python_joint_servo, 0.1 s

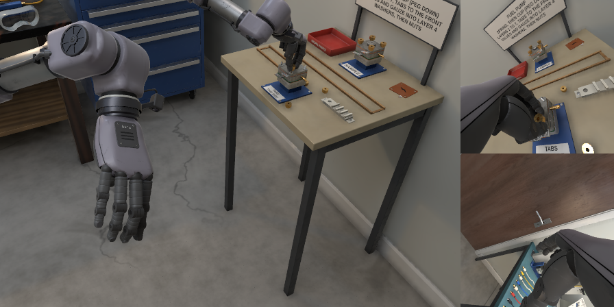R joints -17 26 135 159 94 -157, 339 -368 291, -13 -48 -87, 90 -42 10, 96, tips 15 -12 123, 26 105 124, 5 106 125, -16 106 122, -40 102 103. L joints -24 16 97 -23 -70 95, 268 466 113, 2 -1 -100, -17 -99 0, 12, tips 15 -33 124, 22 -60 126, 5 -60 125, -12 -43 56, -28 -40 51. Torso joints 734. Base. Camera 700 -662 797, -37 65 -66, 86 52 3
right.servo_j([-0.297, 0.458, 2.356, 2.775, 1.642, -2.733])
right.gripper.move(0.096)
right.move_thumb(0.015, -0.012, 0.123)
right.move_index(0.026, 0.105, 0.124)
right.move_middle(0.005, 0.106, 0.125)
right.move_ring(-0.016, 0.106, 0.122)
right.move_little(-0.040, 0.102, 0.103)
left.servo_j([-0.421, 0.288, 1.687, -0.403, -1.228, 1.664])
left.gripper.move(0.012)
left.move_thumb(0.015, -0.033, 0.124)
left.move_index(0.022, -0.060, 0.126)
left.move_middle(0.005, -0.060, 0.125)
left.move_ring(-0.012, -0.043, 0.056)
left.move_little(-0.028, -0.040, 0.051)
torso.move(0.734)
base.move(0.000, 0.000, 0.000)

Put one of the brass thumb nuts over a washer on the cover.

left.servo_j([-0.420, 0.287, 1.684, -0.402, -1.226, 1.663])
left.gripper.move(0.000)
left.move_thumb(0.016, -0.045, 0.121)
left.move_index(0.021, -0.052, 0.123)
left.move_middle(0.005, -0.055, 0.123)
left.move_ring(-0.012, -0.042, 0.056)
left.move_little(-0.027, -0.040, 0.051)
